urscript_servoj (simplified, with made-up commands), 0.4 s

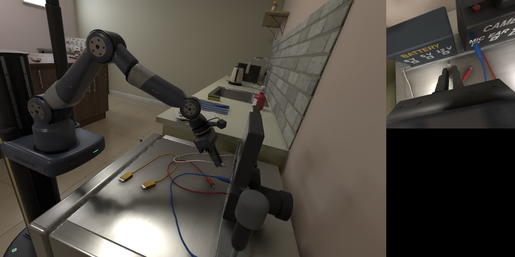R joints -9 50 61 -7 34 12, 748 98 1028, 59 2 -81, 4 -100 0, 12. Torso joints 541. Base. Camera 795 -465 1386, -25 88 -40, 93 33 15
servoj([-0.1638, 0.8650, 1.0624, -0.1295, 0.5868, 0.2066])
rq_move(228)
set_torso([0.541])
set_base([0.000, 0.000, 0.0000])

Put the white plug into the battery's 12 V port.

servoj([-0.1633, 0.8803, 1.0416, -0.1282, 0.5909, 0.2051])
rq_move(255)
